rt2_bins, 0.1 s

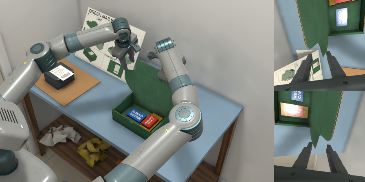R 796 -192 244, 29 -16 -94, 95 -11 31, 45. L 827 91 243, 32 9 -94, -95 10 -31, 44. Base. Camera -231 -630 1237, 62 40 -67, 54 -84 0

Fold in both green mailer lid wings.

0 126 128 118 128 128 128 166 127 128 118 127 129 130 168 128 128 128
